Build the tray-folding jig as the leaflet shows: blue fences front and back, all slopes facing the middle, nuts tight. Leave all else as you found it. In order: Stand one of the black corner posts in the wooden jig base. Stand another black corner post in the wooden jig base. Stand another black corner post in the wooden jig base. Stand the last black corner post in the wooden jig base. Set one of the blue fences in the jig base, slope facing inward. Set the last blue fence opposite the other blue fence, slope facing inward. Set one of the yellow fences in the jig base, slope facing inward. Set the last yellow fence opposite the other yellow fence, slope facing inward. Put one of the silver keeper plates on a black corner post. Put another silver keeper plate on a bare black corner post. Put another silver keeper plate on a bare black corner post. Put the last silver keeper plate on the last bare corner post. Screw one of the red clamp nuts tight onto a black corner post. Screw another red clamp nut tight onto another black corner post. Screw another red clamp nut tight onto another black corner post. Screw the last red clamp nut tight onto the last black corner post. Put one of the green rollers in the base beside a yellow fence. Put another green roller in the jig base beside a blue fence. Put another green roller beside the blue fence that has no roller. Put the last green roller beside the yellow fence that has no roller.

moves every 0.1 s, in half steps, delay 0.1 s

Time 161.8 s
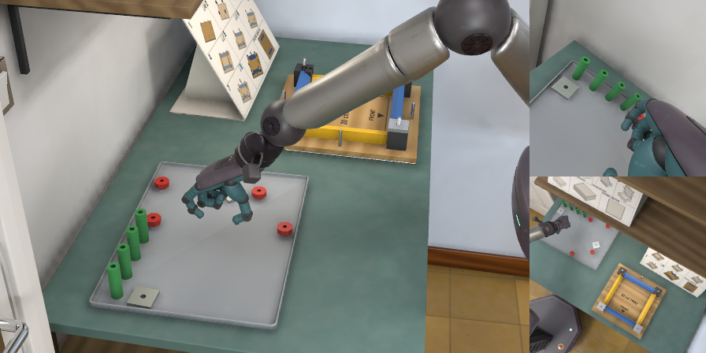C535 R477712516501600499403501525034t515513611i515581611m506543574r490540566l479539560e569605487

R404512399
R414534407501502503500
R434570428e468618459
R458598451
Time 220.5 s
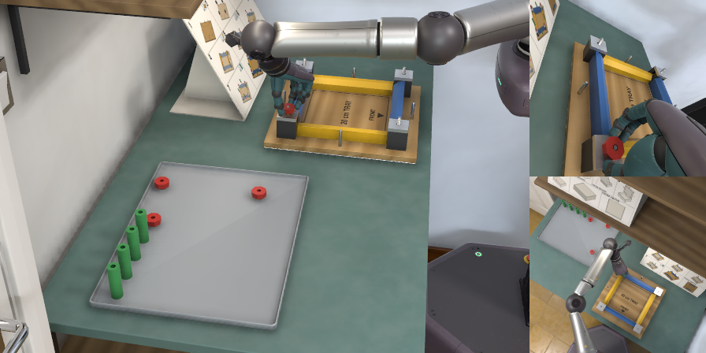C535 R513715627500600500562500578032t514524624i524570625m506571626r490543556l478542551e585656589

R505498504500374500500t500499500r500499504l501499504e601486399
R505494504502368501500r500497505l501499506
R505496504502366501500r500498503e588446435
R505496504504370501500r500499503l500499504
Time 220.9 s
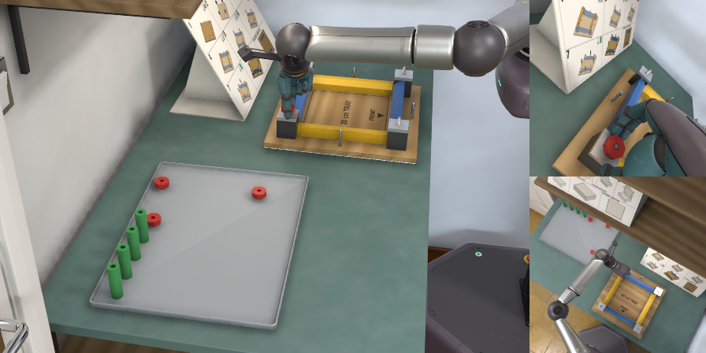C535 R513716627501600499498501600039t515520625i524574625m506574626r490541561l479540556e601653573

R505498504503378503500l500500502
R504498506503386503500r500500502
R504498506501400503500r500500502e490338577
R504498506501412503500
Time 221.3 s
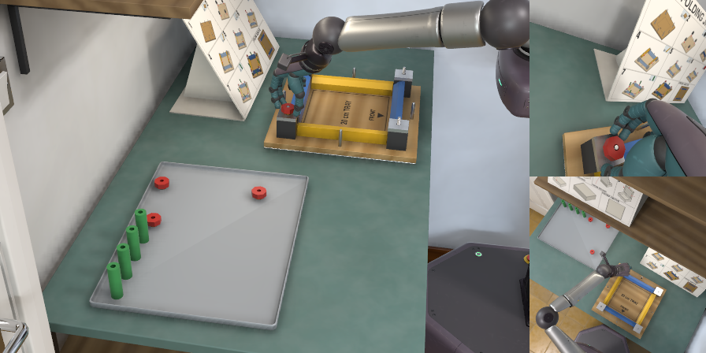C535 R514716627501600499432501573039t515520625i524574625m506574626r490539564l478539559e609635571

R503498503501426503500r500501501
R504496501501434503500
R502494501502438501500
R502494501500440500500
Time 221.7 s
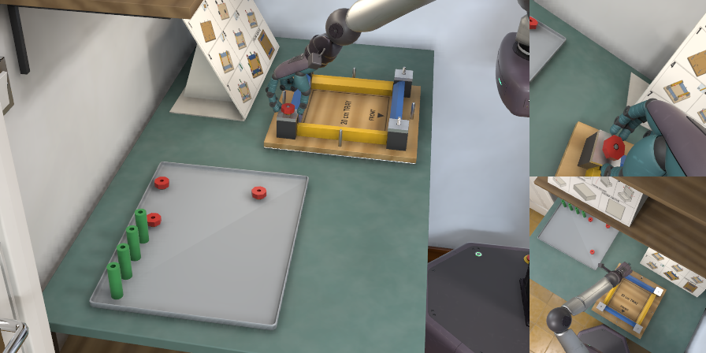C535 R514716628501600500406501534039t515520625i524574625m506574626r490540566l479539559e604609592

R502494501500440500500
R500492500499436502500
R500492500499428502500e483482683
R498492499497416501500
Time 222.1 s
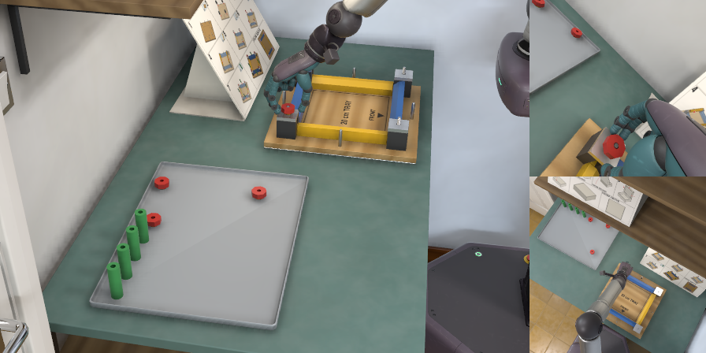C535 R514716628501600501400501500039t515520625i524574625m506574626r490540566l479539559e598597624

R498494499497398501500
R500496500498382499500
R502498501498372499500
R504500501498368499500e452566553
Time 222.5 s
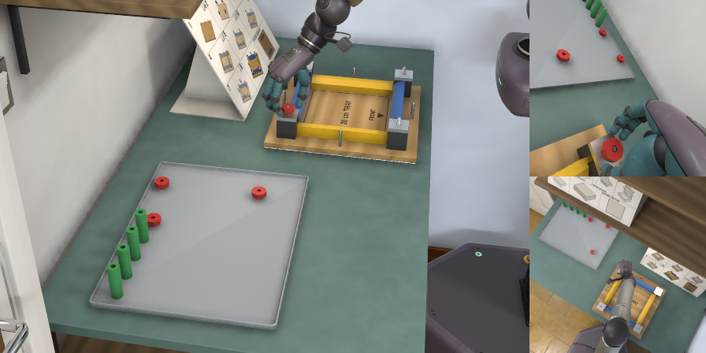C535 R513715628500600501415501448039t515520625i524574625m506574626r490540566l479539559e595599648

R506504502499366497500
R506504502499366497500
R505504504499366496500
R505502504499366496500
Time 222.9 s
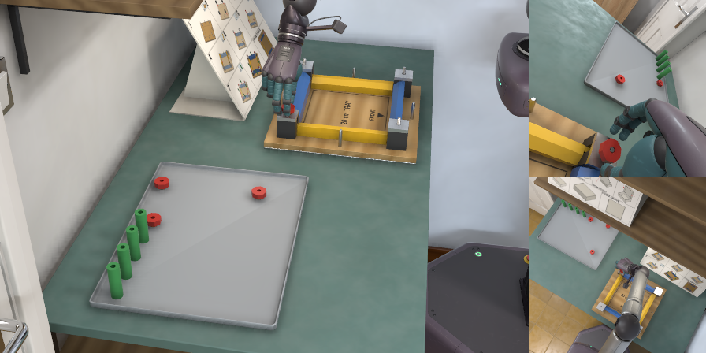C535 R513715628499600501476501403039t515520625i524574625m506574626r490540566l479539559e587610656

R506502502501366496500
R506502502501374496500
R506502500501410496500
hold
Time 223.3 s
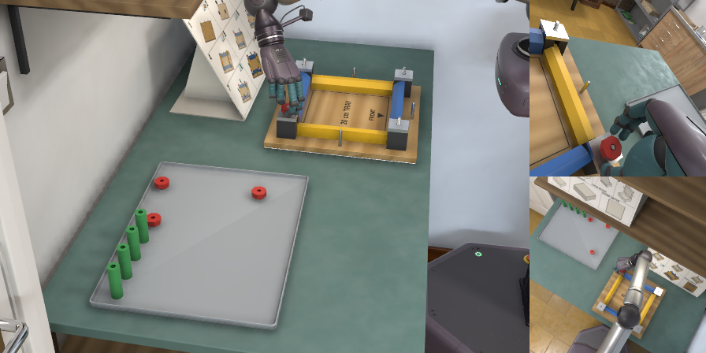C535 R513715628499600500542501409039t515520625i524574625m506574626r490540566l479539559e577627653

hold
hold
hold
hold
